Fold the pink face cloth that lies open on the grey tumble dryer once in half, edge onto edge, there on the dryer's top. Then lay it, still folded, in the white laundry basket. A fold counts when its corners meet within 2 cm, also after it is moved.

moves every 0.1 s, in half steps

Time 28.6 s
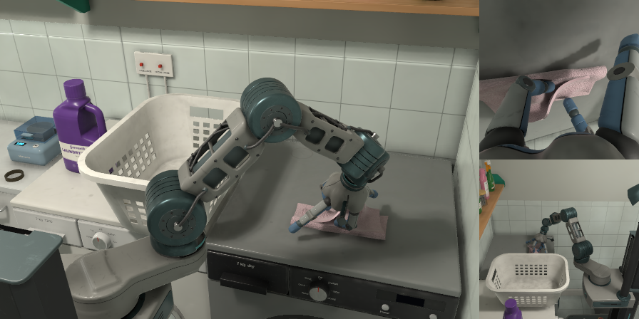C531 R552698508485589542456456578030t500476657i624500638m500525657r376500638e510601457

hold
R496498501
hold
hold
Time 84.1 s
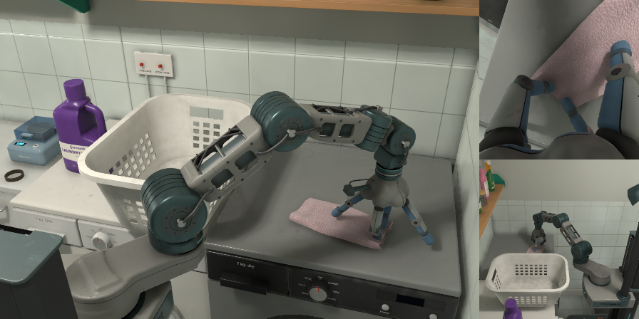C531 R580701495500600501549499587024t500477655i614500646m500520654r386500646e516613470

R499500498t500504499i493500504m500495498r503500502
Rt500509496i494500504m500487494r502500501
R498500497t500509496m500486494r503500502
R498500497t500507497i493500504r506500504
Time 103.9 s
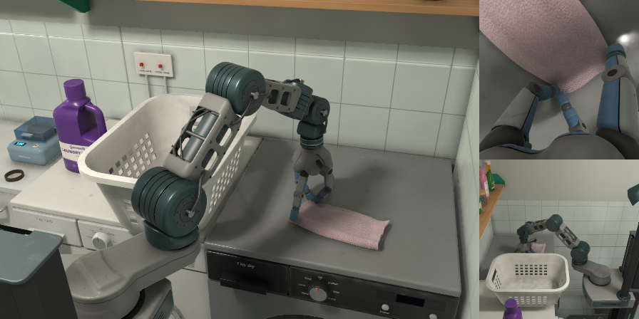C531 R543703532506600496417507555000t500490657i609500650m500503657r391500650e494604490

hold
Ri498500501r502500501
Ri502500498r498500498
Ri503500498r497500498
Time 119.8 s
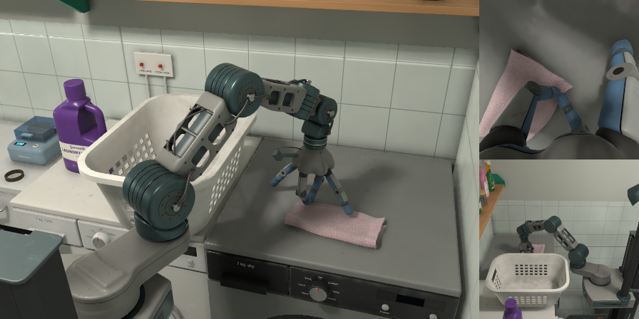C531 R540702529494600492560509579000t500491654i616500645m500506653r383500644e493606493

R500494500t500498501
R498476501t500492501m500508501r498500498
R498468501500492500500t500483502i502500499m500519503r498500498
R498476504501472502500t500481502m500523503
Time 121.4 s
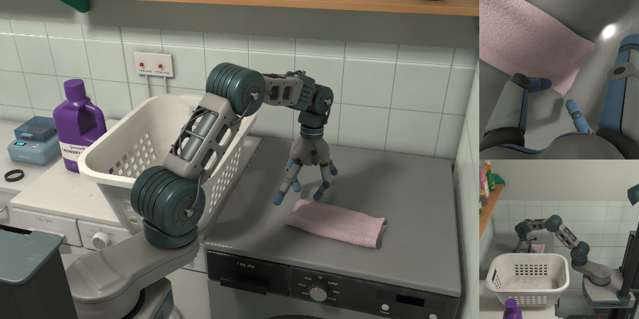C531 R539696531496599489424504565045t500468658i624500638m500532658r376500638e494605490

R498512504501468502500
R498518504501484502500
R498524501
R500526500500500500500
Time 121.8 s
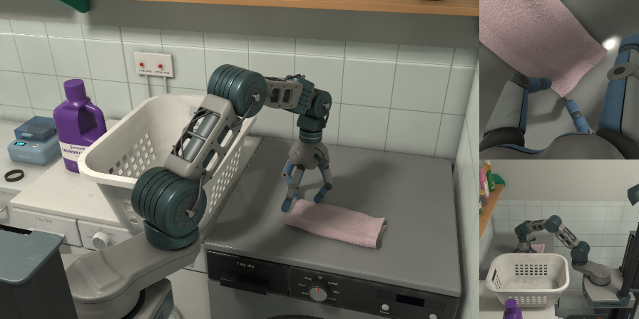C531 R538700532496599490415502553045t500468658i624500638m500532658r376500638e495606491

R500520500
R500510500
hold
hold
R502502499t500505500m500494500
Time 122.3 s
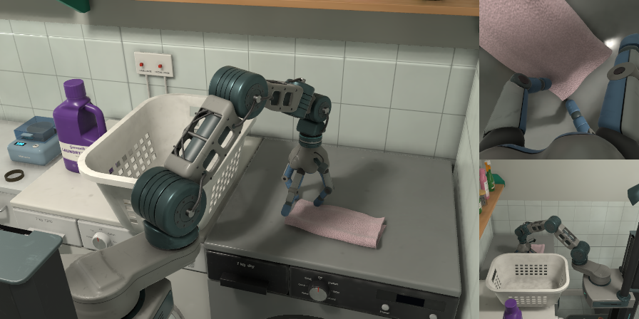C531 R538702531496599489415502553045t500468657i624500638m500532658r376500638e496607492

R502502499501500502500
R503502498t500505500
R503502498t500505500m500494500
R503502498t500505500m500494500
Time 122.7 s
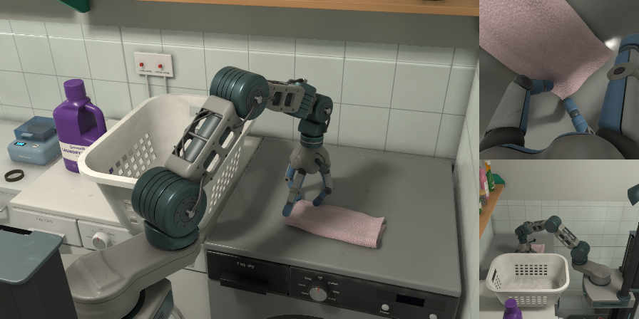C531 R539702531496599490415502553034t500473657i624500638m500526658r376500638e496607491

R505502497t500505500m500494500
R507502495t500505500m500494499
R505502497t500505500m500494499
R505502497499502498500t500504500m500494499
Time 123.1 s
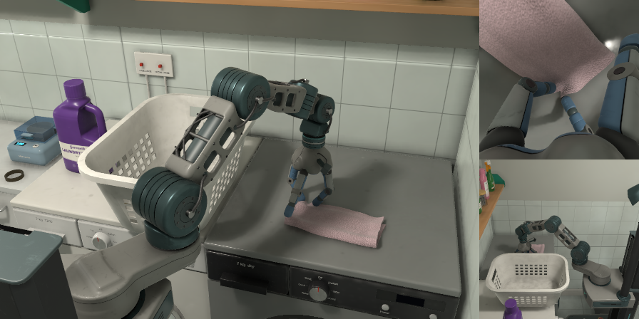C531 R540702530496599490415502553020t500480657i624500638m500519657r376500638e497607491

R505502497t500505500m500495500
R505502497t500504500m500496500
R505502497t500504500m500496500
R505502497t500504500m500495500
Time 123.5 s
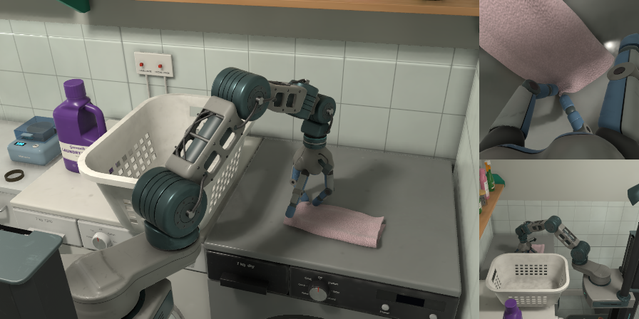C531 R541702530497599489416503554009t500485657i624500638m500514657r376500638e497608491

R505502497t500504500m500495500
R503502498499500498500t500504500m500495500
R503502498t500504501m500495500
Rt500504500m500494499
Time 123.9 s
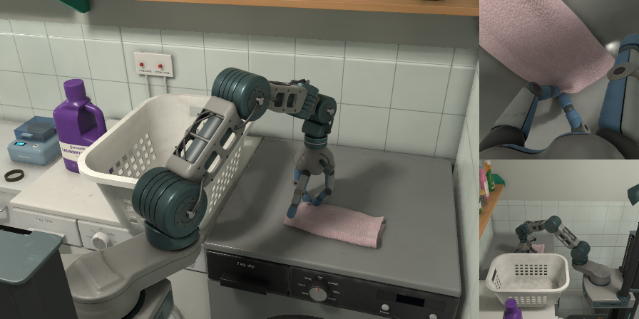C531 R542702529497599489416504553002t500489658i624500638m500511658r376500638e497608491

Rt500505500m500493499
Rt500501499m500492498
Rt500507496i499500501m500489494r501500501
Rt500513493i496500504m500480488r505500505
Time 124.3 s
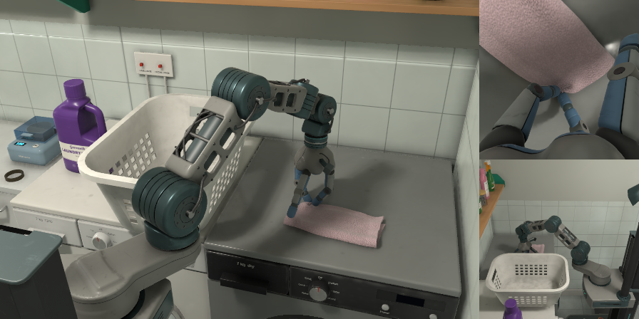C531 R542702529497599489415504553000t500490658i624500638m500509659r376500638e497608491

Rt500518490i493500506m500475483r507500506
Ri493500506m500475484
Ri493500506r507500505
R500504497501498502500t500515492i494500504r506500504
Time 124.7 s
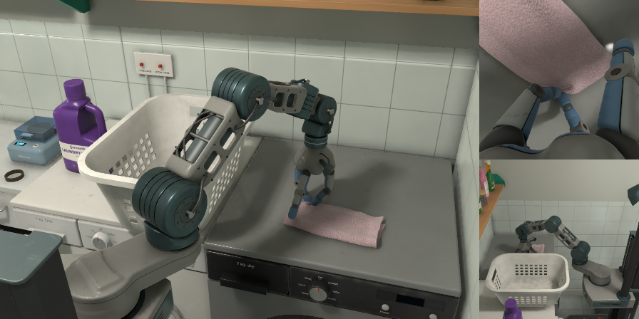C531 R542702529497599489416504553000t500493657i617500645m500508659r384500644e497608491

R500502497505490507500t500509494i499500501m500484489r501500501
R502500496509484513500t500497498i506500495m500498495r494500495
R500498497511478516500t500490500i510500492m500509498r490500492
R498498497513472518500t500489501m500510499r491500493
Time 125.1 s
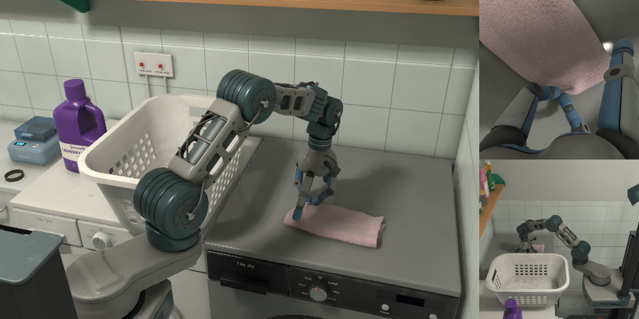C531 R542702529491599494410494544001t500490656i619500643m500509656r381500643e500608488

R495498496509468513500t500489502m500511501
R495498496507466507500t500492501i502500498m500505501
R492500499507464503500t500494501
R492500496506464501500t500498501m500499500
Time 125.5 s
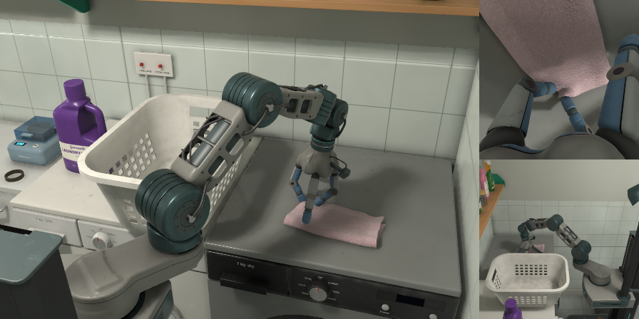C531 R541702528486599496403487519021t500479657i623500639m500519657r376500638e502608485

R495500493504464499500t500504499m500494498r501500501
R497502495505464497500t500510496i496500503m500488494r504500504
R497502495504470492500t500511495i493500506m500485492r507500506
R497502495505476487500t500507497m500491495r507500506
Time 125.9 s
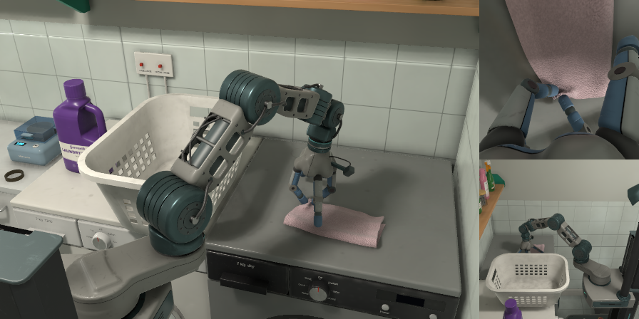C531 R540702527488599496401488496007t500485655i622500640m500512654r378500640e501606484

R496502498506486481500t500501500i493500505m500498500r507500506
R496502498507494478500t500499501i493500505m500501501r507500505
R497500500506498484500i493500505m500502501r507500505
Rt500498501i493500505m500503502r504500503
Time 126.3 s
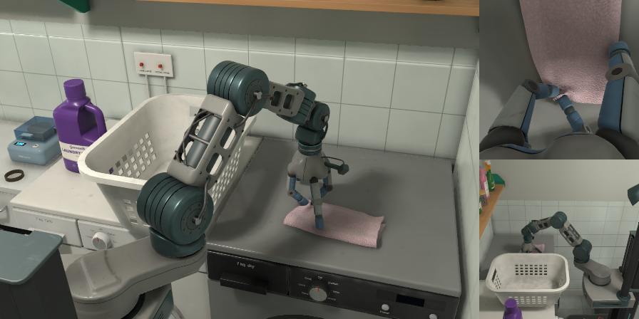C531 R539702527503600501401503486004t500487655i612500647m500510654r388500648e495600481

Rt500498501m500504502r502500502
Ri499500500m500504502r499500499
Rt500498502i504500497m500504502r495500496
Ri507500495r492500494
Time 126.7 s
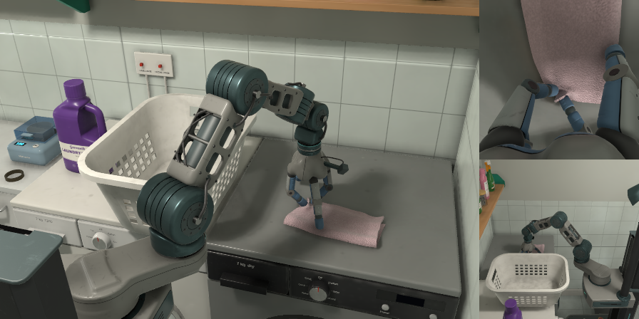C531 R540702527503600501401504486009t500485656i609500649m500513655r388500648e495600481

Ri508500495r492500494
Ri507500495r494500495
Ri505500496
R500500500496502501500t500502499i503500497m500498499r497500498
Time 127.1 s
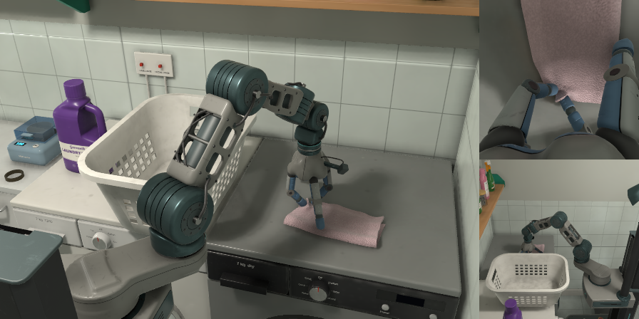C531 R540702527503600501401503486011t500484657i618500644m500514656r380500642e495600481

R500500500486506500500t500506497m500491496r501500500
R501500502483508500500t500511494i498500501m500484491r504500503
R500498503t500511494i495500504m500484491r507500505
R500496500496502501500i493500505r507500505
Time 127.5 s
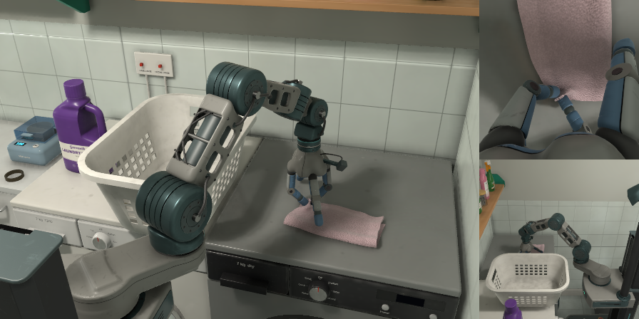C531 R540702527503600492401502490001t500489655i617500644m500509654r383500644e495603486

R500496500i493500505r507500505
R500490500500504500500i493500505r507500505
R503476493501518502500i493500505r507500505
R505464487503530500500i493500505r507500504
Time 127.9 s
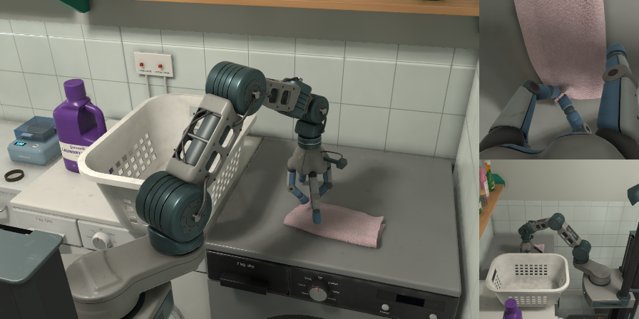C531 R540700527502600491400502493001t500489655i610500649m500509654r390500649e495602485

R505460487503532500500i495500503r507500504
R504464485502534503500i499500501r507500504
R500472483502534503500i502500499r507500504
R497484482501532502500i501500499r506500503
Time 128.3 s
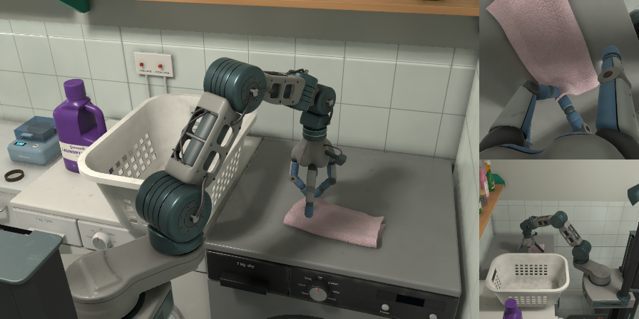C531 R541692523499600493402500518001t500489655i605500653m500509654r398500654e494598481

R491494484500532500500i502500498
R490500485500534500500
R491504484502534499500i497500501
R491510487502534499500i494500503
